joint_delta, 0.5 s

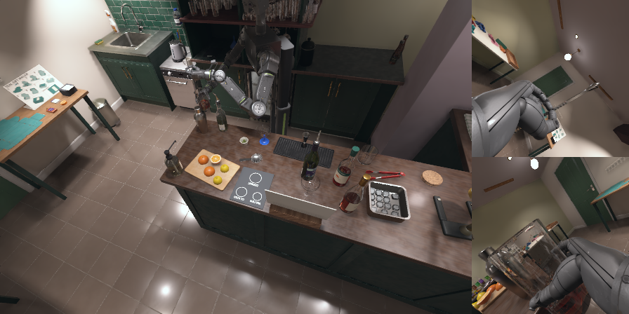R joints 24 36 -55 95 -17 2 140, 522 -16 109, 10 98 -18, 100 -9 3, 81, tips 12 -9 103, 16 91 103, 2 90 106, -12 89 103, -23 88 85. L joints 36 45 -21 127 18 -39 139, 561 154 479, 49 -84 24, -86 -50 2, 0, tips 15 -33 91, 16 -46 91, 5 -37 53, -9 -36 47, -19 -35 43. Torso joints 923. Base. Camera 537 1416 1141, -8 -61 -79, -96 26 -10

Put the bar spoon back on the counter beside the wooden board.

R500501500501500499500491t501536500i500473504m502481501r501487502l500500500 L417685582378632713491501t501496498i501505497m500500501r500500501l500500501
